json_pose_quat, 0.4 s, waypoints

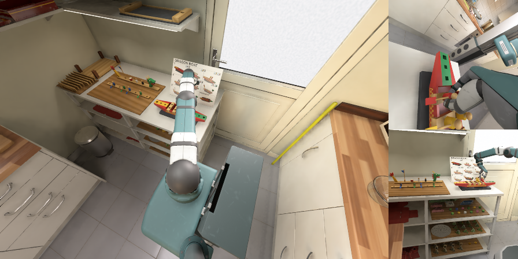R 310 -534 915, 23 9 -97, -69 72 -10, 7, tips 15 30 124, 16 60 126, 7 45 63. Base. Head -65 55. Camera -30 108 1671, 24 -52 -82, -91 -42 0
{"arm": {"position": [0.310, -0.534, 0.915], "rotation": [0.123, -0.377, 0.918, -0.004], "gripper": 0.007, "thumb": [0.015, 0.030, 0.124], "index": [0.016, 0.060, 0.126], "middle": [0.007, 0.045, 0.063]}, "base": [0.000, 0.000, 0.000], "head": [-1.134, 0.961]}

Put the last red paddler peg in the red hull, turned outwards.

{"arm": {"gripper": 0.017, "thumb": [0.015, 0.023, 0.124], "index": [0.014, 0.068, 0.126], "middle": [0.007, 0.045, 0.064]}}
